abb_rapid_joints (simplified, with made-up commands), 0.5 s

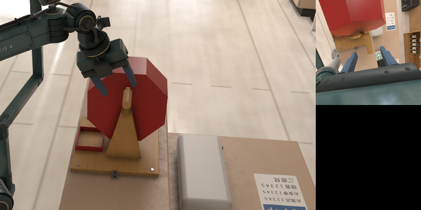R joints -34 -17 102 -1 67 -59, 276 186 283, 39 27 -88, 91 1 41, 66. Camera 313 -923 924, 5 85 -53, 100 0 9
MoveAbsJ [-33.6,-17.1,102.1,-0.8,66.7,-59.2], v10, fine, tool0;
g_MoveTo 65.7;

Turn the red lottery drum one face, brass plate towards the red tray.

MoveAbsJ [-33.8,-13.5,107.3,-0.1,58.0,-59.4], v150, fine, tool0;
